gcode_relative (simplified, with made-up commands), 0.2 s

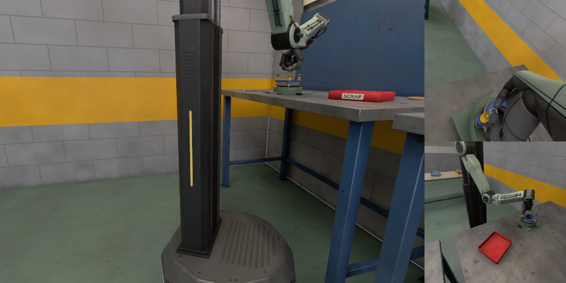R 237 509 985, 0 0 -100, -85 53 0, 4, tips 22 39 128, 24 69 131, 8 54 75, -13 51 67. Base. Camera 141 -896 942, -23 94 -26, 97 24 1

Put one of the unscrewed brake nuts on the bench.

G91 G1 X3.1 Y-2.2 Z8.2 A0.0 B0.0 C-5.3 S0.0
